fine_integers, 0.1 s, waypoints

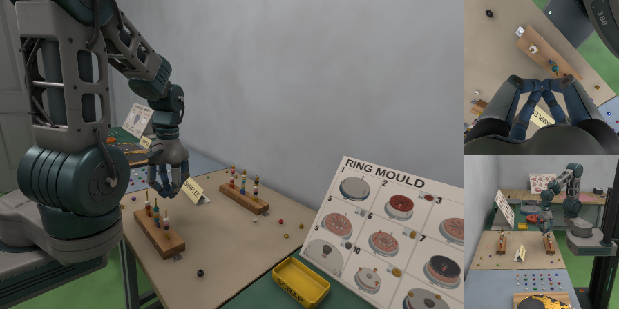R 339 -16 131, 1 -1 -100, 6 100 -1, 8, tips 0 -13 157, 15 0 158, 0 14 157, -12 0 157. Base. Camera 79 -560 442, 64 71 -31, 76 -65 7
33884,-1624,13094,986,31274,-105,817,0,-1306,15692,1450,0,15761,0,1410,15689,-1240,0,15731,0,0,0

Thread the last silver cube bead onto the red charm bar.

30870,3749,14480,-667,31385,17,0,0,-916,15536,821,0,15462,0,782,15441,-590,0,15397,1,4,-2
